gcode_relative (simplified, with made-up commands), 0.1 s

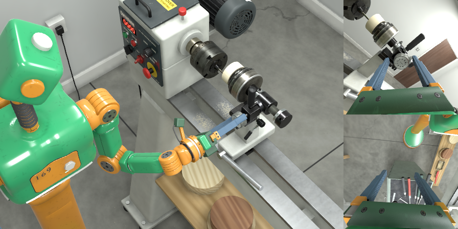R 273 -233 1307, 0 0 -100, 0 100 0, 80. L 249 493 1125, 0 100 0, 59 0 81, 66. Camera 927 -169 2422, -50 33 -80, 60 80 -4

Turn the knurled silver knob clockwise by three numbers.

T2 G91 G1 X-0.2 Y1.5 Z-0.1
